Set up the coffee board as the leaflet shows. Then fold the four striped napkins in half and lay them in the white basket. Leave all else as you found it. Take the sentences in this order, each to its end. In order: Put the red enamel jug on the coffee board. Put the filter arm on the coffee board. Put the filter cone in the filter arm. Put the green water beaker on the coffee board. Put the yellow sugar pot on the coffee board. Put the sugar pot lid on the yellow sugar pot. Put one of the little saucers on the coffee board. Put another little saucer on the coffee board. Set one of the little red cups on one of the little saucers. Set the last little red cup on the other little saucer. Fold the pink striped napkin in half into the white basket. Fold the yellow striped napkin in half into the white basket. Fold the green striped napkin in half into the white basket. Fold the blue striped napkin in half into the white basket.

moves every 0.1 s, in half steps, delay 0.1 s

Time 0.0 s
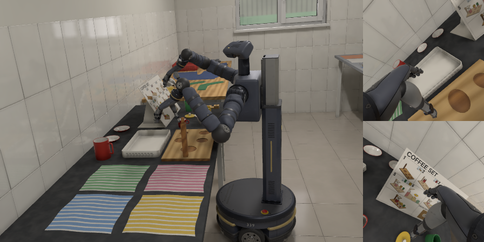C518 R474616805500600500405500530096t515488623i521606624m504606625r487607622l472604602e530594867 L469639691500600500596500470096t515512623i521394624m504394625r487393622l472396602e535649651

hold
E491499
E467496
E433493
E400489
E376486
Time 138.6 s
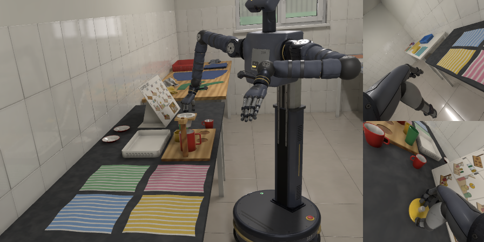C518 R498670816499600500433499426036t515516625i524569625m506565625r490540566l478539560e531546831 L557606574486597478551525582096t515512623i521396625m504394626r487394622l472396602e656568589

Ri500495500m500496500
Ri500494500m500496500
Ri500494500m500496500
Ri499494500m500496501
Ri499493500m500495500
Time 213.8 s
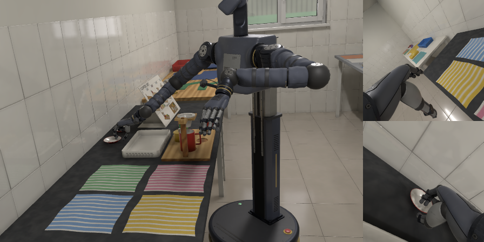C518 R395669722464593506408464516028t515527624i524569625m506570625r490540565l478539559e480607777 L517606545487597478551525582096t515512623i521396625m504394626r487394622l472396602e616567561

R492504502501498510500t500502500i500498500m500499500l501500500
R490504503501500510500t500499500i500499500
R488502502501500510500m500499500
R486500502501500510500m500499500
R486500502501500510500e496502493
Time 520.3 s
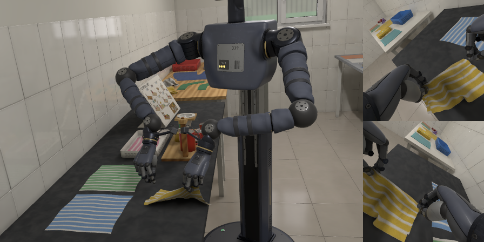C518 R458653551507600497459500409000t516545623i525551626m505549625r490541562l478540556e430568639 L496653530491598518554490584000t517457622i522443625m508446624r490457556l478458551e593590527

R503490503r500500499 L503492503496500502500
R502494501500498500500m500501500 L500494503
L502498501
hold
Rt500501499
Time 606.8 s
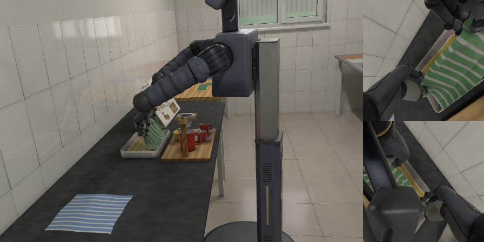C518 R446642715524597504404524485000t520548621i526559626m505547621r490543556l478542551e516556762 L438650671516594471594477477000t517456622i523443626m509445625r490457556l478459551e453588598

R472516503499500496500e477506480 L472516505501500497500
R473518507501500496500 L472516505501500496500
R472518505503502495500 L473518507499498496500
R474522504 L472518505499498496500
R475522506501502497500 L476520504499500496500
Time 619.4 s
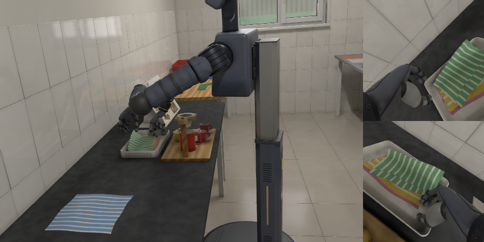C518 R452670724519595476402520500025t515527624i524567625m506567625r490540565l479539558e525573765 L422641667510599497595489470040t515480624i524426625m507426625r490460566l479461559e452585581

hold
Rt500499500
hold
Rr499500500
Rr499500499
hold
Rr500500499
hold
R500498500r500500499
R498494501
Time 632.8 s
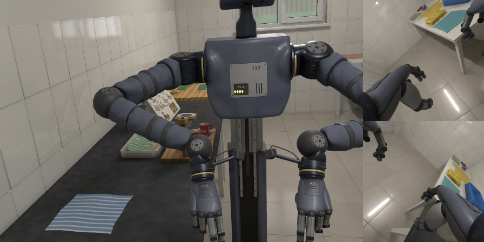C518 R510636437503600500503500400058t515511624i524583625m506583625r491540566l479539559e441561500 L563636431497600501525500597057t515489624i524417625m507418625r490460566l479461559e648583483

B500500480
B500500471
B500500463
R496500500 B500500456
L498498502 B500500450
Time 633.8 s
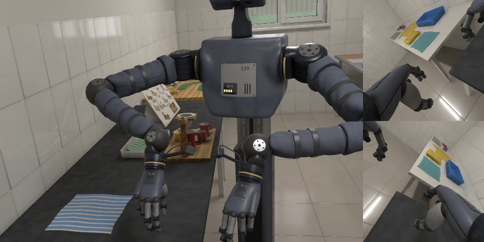C518 R470636459503600499471500404058t515511624i524583625m506583625r491540566l479539559e425561537 L519636436497600502554500584057t515489624i524417625m507418625r490460566l479461559e618583460

B500500420
B500500418
B500500416
L500500500 B500500415
B500500415
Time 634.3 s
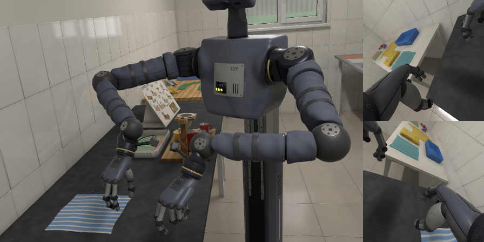C518 R437636493503600498441500419058t515511624i524583625m506583625r491540566l479539559e421561585 L476636455498600503579500561057t515489624i524417625m507418625r490460566l479461559e574583444

B500500416
B500500417
B500500419
B500500423
B500500427
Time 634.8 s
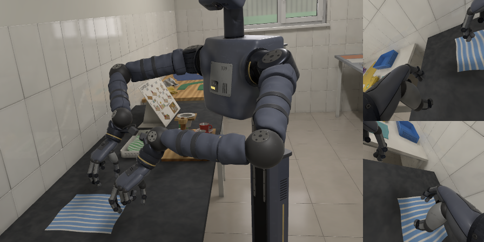C518 R419636532502600497420500440058t515511624i524583625m506583625r491540566l479539559e431561624 L445636484499600503594500535057t515489624i524417625m507418625r490460566l479461559e535583444

B500500432
B500500437
B500500443
R501500498 B500500450
L501500498 B500500457
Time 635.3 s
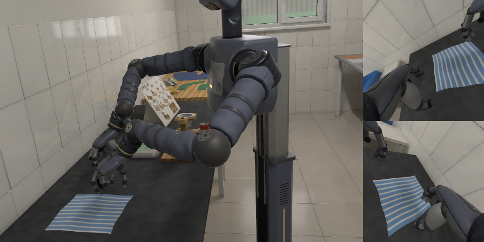C518 R414636561501600497409500458058t515511624i524583625m506583625r491540566l479539559e443561647 L429636509499600503599500515057t515489624i524417625m507418625r490460566l479461559e512583450

L501500496 B500500464
B500500472
R501500498 B500500480
B500500488
R501500496 L503500497
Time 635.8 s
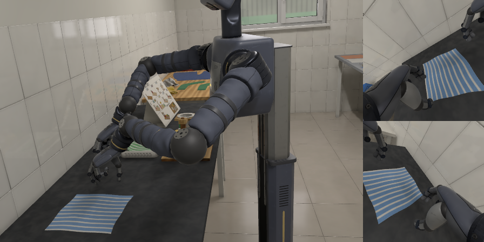C518 R414636576501600497405500469058t515511624i524583625m506583625r491540566l479539559e454561660 L423636523500600503600500504057t515489624i524417625m507418625r490460566l479461559e496583457

hold
hold
hold
hold
R498502500 L498502500
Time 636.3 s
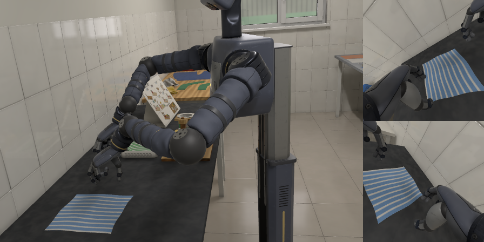C518 R414636576501600497405500469058t515511624i524583625m506583625r491540566l479539559e454561660 L423636523499600504600500504057t515489624i524417625m507418625r490460566l479461559e497583456

R498504498500502500500 L494504499500502500500
R497510495500504500500 L488510497500504500500
R494516492500506500500 L484514497500504500500
R490520492500506500500 L480518496498506500500
R488522491502508500500 L475522494498508498500
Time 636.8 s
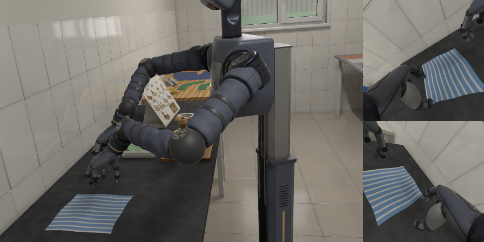C518 R413638575501600497404500472058t515511624i524583625m506583625r491540566l479539559e454563658 L421638522500600503600500501057t515489624i524417625m507418625r490460566l479461559e496584457

R488526489502508500500 L471524493498508498500
R487528487500508500500 L471526491500508500500
R485528486500510500500 L469528491500510500500
R486528489502510500500 L469528491498510500500
R487528487502510502500 L469526493498510500500
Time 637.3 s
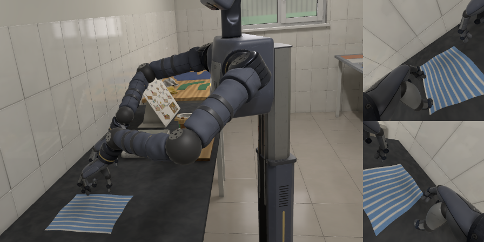C518 R409646571501600498402501481058t515511624i524583625m506583625r491540566l479539559e452569651 L412646520502600502600498491057t515489624i524417625m507418625r490460566l479461559e493585461

R485528486500510502500e494516470 L469526493498508500500
R487528487500510500500 L469528493498508500500
R486528489502510500500 L469528493498510500500
R486530489502510500500 L469528491500510498500
R485528486500510500500 L469526493500508500500
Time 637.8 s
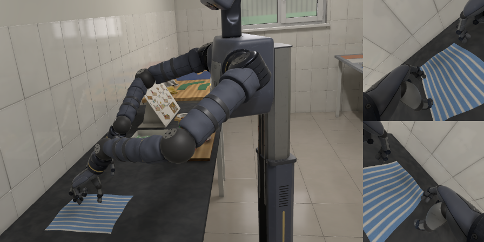C518 R405654568500600499401500490058t515511624i524583625m506583625r491540566l479539559e451574643 L404653518503600501598497483057t515489624i524417625m507418625r490460566l479461559e489586466

R485528486500510502500 L469526493498508500500
R486528489502510502500 L469526493498510500500
R486528489502510500500 L469526493498510500500
R486528489502510500500 L471528491498508500500
R490530490500508500500 L471528491500508500500
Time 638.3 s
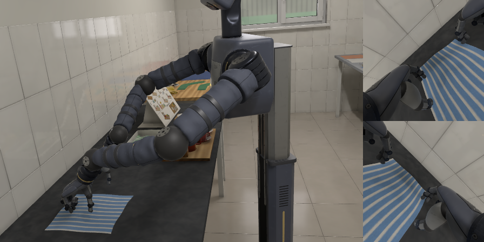C518 R401661565500600500400500498058t515511624i524583625m506583625r491540566l479539559e451578636 L397660516504600499597496475057t515489624i524417625m507418625r490460566l479461559e485587472

R492530492500506500500e502514474 L475530494500508500500
R495530495e502512480 L482530498
R497528497e503514484 L490530498498502500500
R500524500 L497528497
R500520500 L500524500
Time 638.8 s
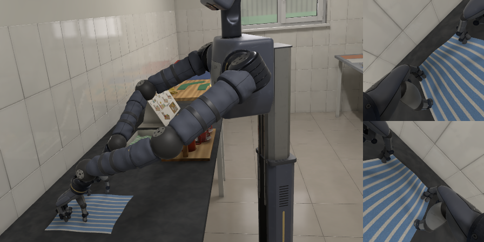C518 R399669563500600500400500502058t515511624i524583625m506583625r491540566l479539559e452583630 L391669515505600498596495471057t515489624i524417625m507418625r490460566l479461559e482590482

R500514500 L502518500
R502508500 L500510500
L500504500
hold
R500500500
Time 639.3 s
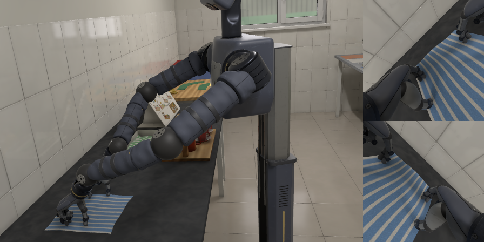C518 R400672564500600500400500502058t515511624i524583625m506583625r491540566l479539559e452585629 L392671515505600498596495471057t515489624i524417625m507418625r490460566l479461559e482591484

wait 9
L500500500
hold
hold
hold
hold
hold
hold
R500502500 L500502500
R500506500 L500504500
R500506500 L500506500
R500506500 L500506500
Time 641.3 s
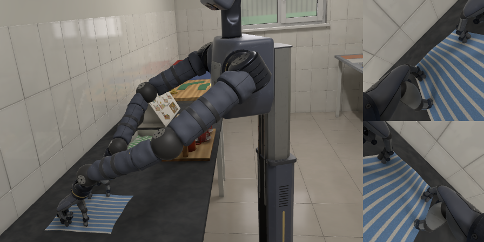C518 R399672564500600500400500502058t515511624i524583625m506583625r491540566l479539559e453585629 L392672515505600498596495471057t515489624i524417625m507418625r490460566l479461559e482591484

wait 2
Lm499499500
hold
L500502500
L500504500m500499500
hold
Rt501500500
hold
Rm500501501 Lm500498500
hold
Lm500498501
L500502500i499499500
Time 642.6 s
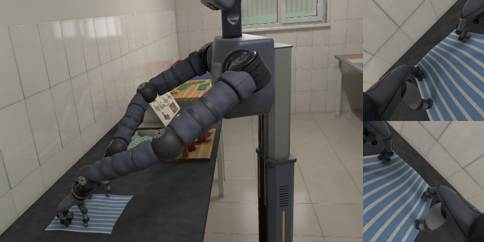C518 R399673564500600500400500502058t515511624i524583625m506583625r491540566l479539559e453585628 L392673515504600498596495471057t515489624i524417625m506417625r490460566l479461559e481592485

hold
hold
hold
Li501500500
Rm500501500
hold
Lm501498500
Rt499500500
hold
hold
Li499501500
Rt500499500
Lm500499501
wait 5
Rm501501501
hold
hold
R500502500500500500500 Lm500498500
R504504499 L502504500
R519504496m500501500 L519504498e510496476
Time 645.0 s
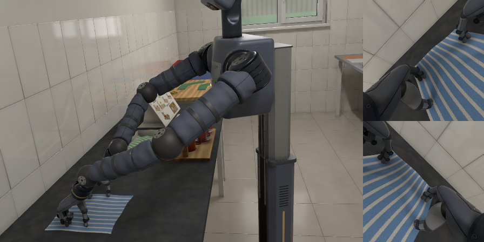C518 R399672564499600500400499502059t515510624i524583625m507583626r491540566l479539559e453585629 L392673515504600498596495471057t515490624i523417625m506417625r490460566l479461559e482592485

R538502494 L538504494e521496453
R549504491 L549504491500502498500i501500500m500501501
R547504492m500497500 L549504491
R532502495m500496500 L534504493500500498500m500505500
Rm499495500 Lm500507500
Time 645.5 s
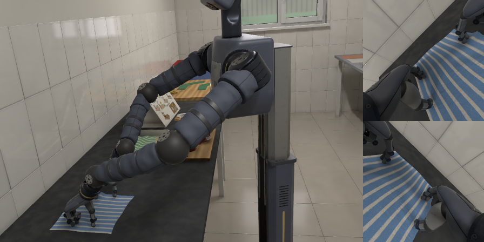C518 R408673562499600500400499502060t515511624i524583625m507587626r491540566l479539559e453586630 L400672514504600498595496470060t515490624i524417625m506411626r490460566l479461559e486591475

Lm500507500
Rm499496499 Lm500507499
Lm500507499
Rt500501500m500496499
Lm500505500
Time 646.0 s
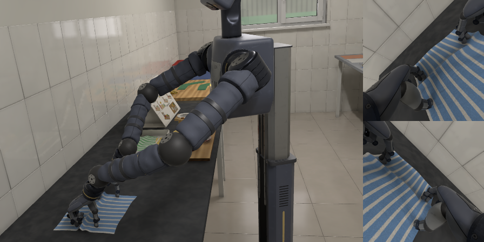C518 R409673562499600500400499502058t515510624i524583625m506583625r491540566l479539559e454587631 L401673513504600499595495471057t515490624i524417625m506417625r490460566l479461559e488592473

Lm500503500
Rm500499500 Li499501500m500501500
Rm500500501
Rm500501501 L502504498501500504500m500500501
Rt500502500i500497500m500499500 L502506498502500511500t500497500i500503500m500501500
R502502500t500506500m500498500 L502504498502500509500t500495500m500502500r500500499
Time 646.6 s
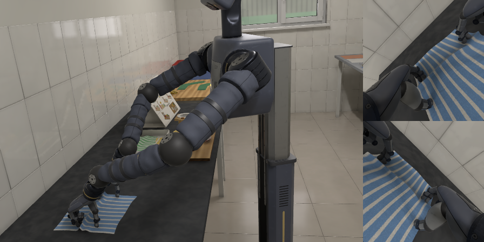C518 R409673562500600500400500502057t515511624i524583625m506581625r491540566l479539559e454587631 L401673513503600499596497471056t515490624i524417625m506420625r490460566l479461559e488592473

Rt501513499i499494500m500494499r500500497l500500498 L502504498t500497500i500502500m500502500r499500500
R502502500t501524496i499490499m500489498 L502502498t500494500i500502500m500502500
Rt502532492i499484497m500484496r500500497l501500497 L502504498t501483498i499508499m500507498r500500498l500500498
R502502498t502523494i499486497m500487497r499500497 L502502498t502472494i499514498m500513496r501500497l501500497
Rt499487503i501501501m500503502r499500503l500500502 L502502500t503466491i499516497m500515496
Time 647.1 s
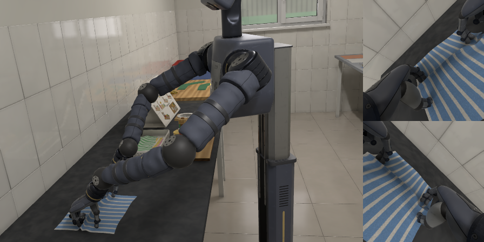C518 R410673562500600500400500502021t516534621i523571624m506570623r491540563l479539557e454587631 L402673513500600500596500471048t515486624i523422625m506424625r490460565l478461559e490593471

R502500498t498479506r500500502 L502502500t502476493i499514498m500513498r500500497l501499497
R504498499t498484505i501504502m500504503r500500502l500500502 Lt501492499r500500497
R504500499r500500501l500500501 L502498498t498522508i501493503m500492505r500500502l500500504
R504502499 L504500499t497528508i502490503m500489505r500501503
Rr500500501 Lt498521505m500491503r500500502
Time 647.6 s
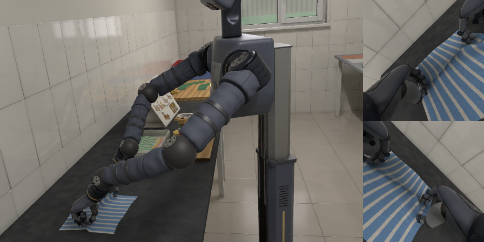C518 R411673562499600500400499502031t515525624i524570625m506570625r490540565l478539559e454587631 L403673513499600500596501470006t517459620i522437624m506438623r490460562l479460556e491593471

Rt500497501 Lt499508501r500500502l500500501
Li500501500m500498500
hold
Rt500496500 Lt500503500r500499501
Li500501499
Rt500495500
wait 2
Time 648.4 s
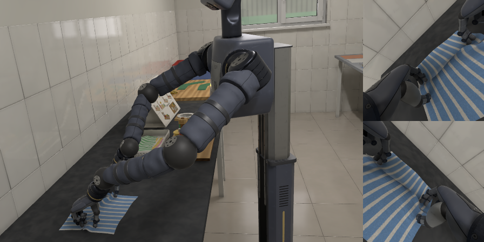C518 R411673562499600500400499502031t515524624i524570625m506570625r490540566l478539559e454587631 L403673513499600500596501470031t515476624i524431625m506430625r491460566l479461560e491593470

R500498500t500495501i500501500m500501500 Lt501500500i500501500m500502500
R500496500t500493500i500503500m500504500e496492499 L498504500t501495499i499502500m500503499
R498492502t500493500i500503500m500504500 L496504499t502483496i499507499m500509497r499500497l500500498
R496490499t500498500i500504500m500504500 L496502499t503471491i498512497m499513495
R494490501i500503500m500503500 L496502501t503471489i499514496m499513495r500500497l501500497
R494492501t500499500i500505500m500504500 L496500501t502482493i499511497m500510497r500500497
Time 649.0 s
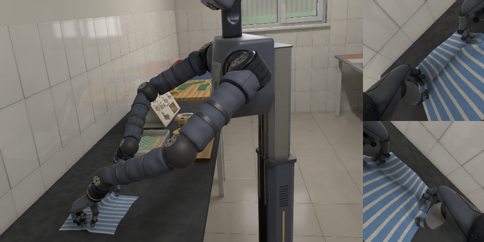C518 R411671562500600500400500502042t515517625i524573625m506574625r490540566l478539559e453585631 L403673513499600500596500471007t517460621i523438624m506439622r490460564l479461558e490593471

R496494501m500504500 L498500500i499510497l501499497
R496494499t500498500i500503500 L498502500500500500500t501487495i499511497m500509497r500500497
Rt500496500i500503500m500503500 L498502498t500486493i498512496m499511496r500500497l500500498
R498498500i500503500m500503500 L498502498t500485493i498514496m499512496l500500498
R498500502t500497500i500503500m500503500 L498502498t500484492r500499497l500500498
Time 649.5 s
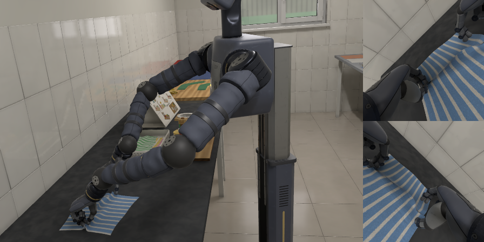C518 R410670562500600500400500502049t515515625i524579626m506579626r490540566l478539559e453585632 L402673514499600500596501470000t518454619i523440624m506442623r490460560l479460554e490593472

L498502498t501483492i499515495m499512495l500499498
R498500500 L500502498t501482491i498515494m499512494l500499498
Ri500501500 Lt501481491m499512494r500499499
Li497515494m500512494l500499499
Lr499499499
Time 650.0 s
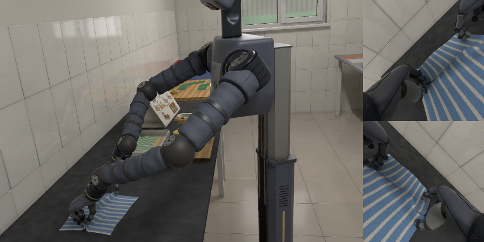C518 R409670562500600500400500502055t515512625i524582625m506582625r490540566l478539559e453584632 L401672514499600500596501470000t518454620i523441625m505444624r490459557l478459551e490593472

Lt500481491i498516494m500511495r499499499
L500502498r500499499
hold
Lt500480490i497517494m499512494r500499500
hold
Lt500479489
Li498517493m499512494
hold
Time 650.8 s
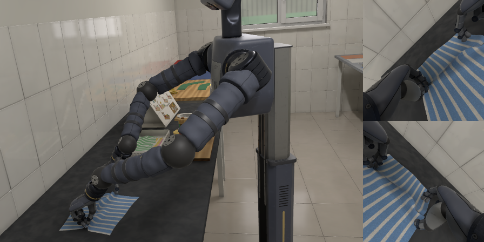C518 R409670562500600500400500502055t515512625i524582625m506582625r490540566l478539559e453584632 L401673513499600500596501470000t517449619i522444625m505454620r490457556l478458551e490593472

Li498516493
hold
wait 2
L500496500
L500492500
L500486500
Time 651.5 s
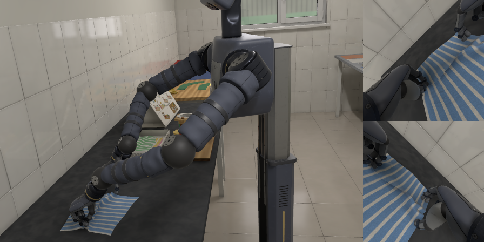C518 R409670562500600500400500502055t515512625i524582625m506582625r490540566l478539559e453584632 L401672513499600500596501471000t516448619i523444625m505457619r490457556l478458551e490593471

L500484500t502484492
L500482500
L500482500
Lm500502500
Lt503484491
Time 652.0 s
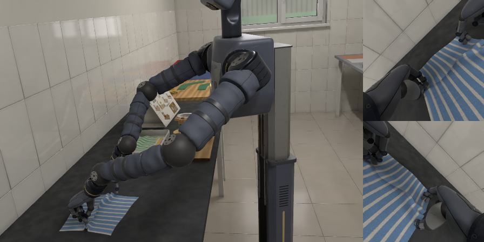C518 R409670562500600500400500502055t515512625i524582625m506582625r490540566l478539559e453584632 L401668513499600500596501471000t516447619i523443625m505457619r490457556l478458551e490591469

Li497517493
Lt503484491
Lt502486492i498516493m501500499r500499499l500500499
Lt501494497i500512496m501497502r500499498l500499498
Lt500503500i501508498m501494504
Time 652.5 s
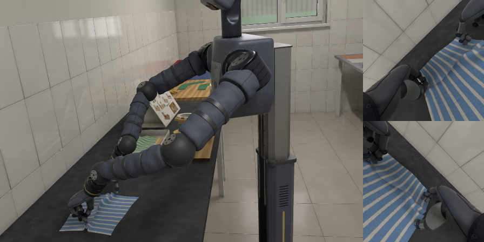C518 R409670562500600500400500502055t515512625i524582625m506582625r490540566l478539559e453584632 L401668513499600500596501471000t517447619i523443626m505457619r490456555l478458550e490591469

Lt498511503i501503500m501491505r499499498l500499499
Lr500501501l501501502
L500498500500500498500
R499500494494500501500 L502498500505500497500t497507502i500501500m500494503r500501503l501502503
R500500484485500501500 L500498498511500496500t497511502i500498500m500491503r500502507l501502506
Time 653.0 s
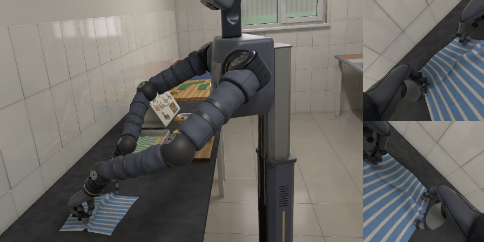C518 R409670562499600500400500502055t515512625i524582625m506582625r490540566l478539559e453584632 L401668513500600501596500471000t517454621i525444626m506452622r490457555l478458551e490591469

R501502478481500502500 L501498496513500497500t497514503i501493501m500489503r500502508l501502507
R499504477481500504500 L500498498513500497500t499509501i500495500r500501504l500501504e497492495
R498508481 L500498498511500496500t500507501i499494500m500493501r500500502l500500502
R499512487496502501500 L498498498509500498500t500503500i499497499m500496499r500500502l500500502
R500512492 L498500500506500499500t500505500i500494499m500494499
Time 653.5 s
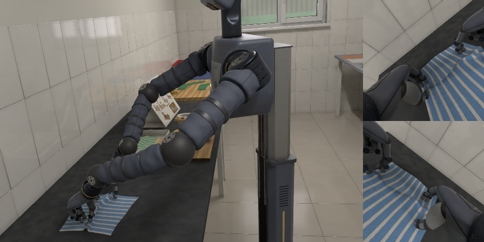C518 R409671556498599487400498502055t515512625i524582625m506582625r490540566l478539559e454587633 L401667513503599511596500471016t515469624i524438626m506438626r490459563l478461558e490590468

R501510496t500502500i500497500m500498500 L500500500i500497500m500497500r500500502
Rt501505500i500498500 Lt500506501i500494500m500494501
Rt500502500i500498500m500497500 Li499496500r500501501
Rt500505499i500497499m500497499 Lt501505501i500495500m500494500
Rt501517497i499490499m500490498r500500498l501500498 Lt501502500i500498499m500497499
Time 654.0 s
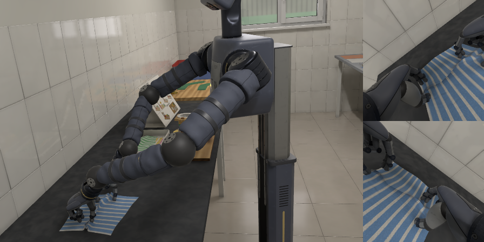C518 R409672555497599486400498503049t515515624i524579625m506580625r490540566l478539559e455589631 L401667513503599513596501471031t515476624i524430626m506430626r490460566l478461559e490590468

R500502500500500502500t502529493i499485498m499485496r500500497 Lt500505500i500495500m500495500
R500500500t503530491i499484497m499484496r500500497l501501497 Lt500502500i500498500m500498500
Ri499487497m500488497r500500497 Lt500507500i500494500m500494500
Rt500505499i500493499m500494500r500500497l501500498 Li500495500
Rt499494504i500499501m500499502r500500497l500500498
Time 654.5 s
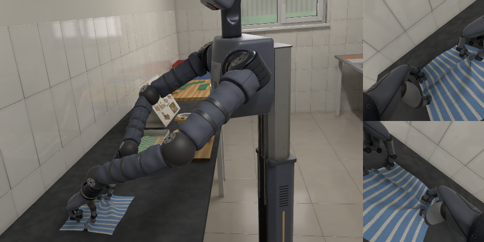C518 R409673555497599486400497503000t518546617i523561623m506561621r490540561l479540556e455589631 L401667513503599513596501471045t515483624i524423625m506423625r490460566l478461559e490590468

Rt498491505i500500501m500501502r500500497l500500498
Ri500500501m500501502l500500498
Rt499494502r500501498l500501498
Rt499496502i501500501
Rt500496502i501501501r500502500l500501500
